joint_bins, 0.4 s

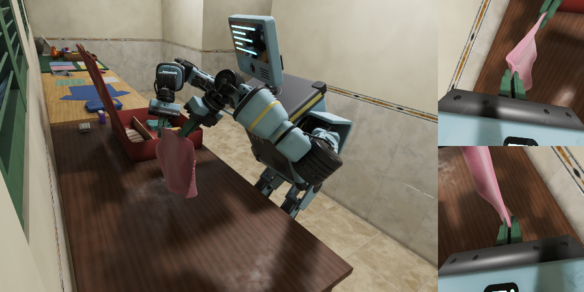R joints 150 36 -105 99 110 -50 -17, 576 -63 252, 35 53 -77, 93 -28 24, 3. L joints 132 36 -65 101 87 -85 -17, 567 105 324, 49 -38 -79, -87 -20 -45, 4. Torso joints 358. Base. Camera 886 762 654, -51 -74 -45, -84 54 6

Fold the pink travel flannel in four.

138 109 129 108 133 84 105 3 107 136 138 120 151 140 100 9 128 128 128 128
